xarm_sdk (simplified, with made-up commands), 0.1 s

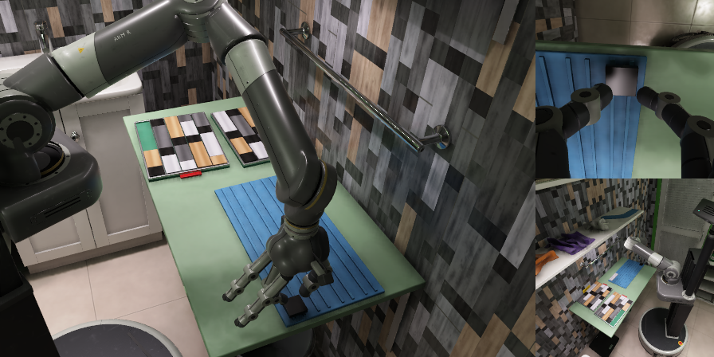R 322 -464 64, 0 0 -100, -92 38 0, 26, tips 0 -25 176, 30 122 159, 0 23 178, -30 125 157. Base. Camera -162 -827 818, 58 53 -62, 70 -72 3
arm.set_servo_cartesian([322.2, -463.5, 63.8, -179.9, 0.1, -112.4])
arm.set_gripper_position(143)
arm.move_thumb(0.0, -25.5, 175.8)
arm.move_index(30.3, 122.4, 159.1)
arm.move_middle(0.0, 23.3, 178.1)
arm.move_ring(-30.3, 124.8, 156.8)
base.move(0.0, 0.0, 0.0)

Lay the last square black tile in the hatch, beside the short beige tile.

arm.set_servo_cartesian([323.2, -463.2, 56.6, -179.9, 0.1, -112.5])
arm.set_gripper_position(142)
arm.move_thumb(0.0, -25.3, 175.7)
arm.move_index(30.3, 125.7, 155.9)
arm.move_middle(0.0, 23.2, 178.1)
arm.move_ring(-30.3, 124.7, 156.9)
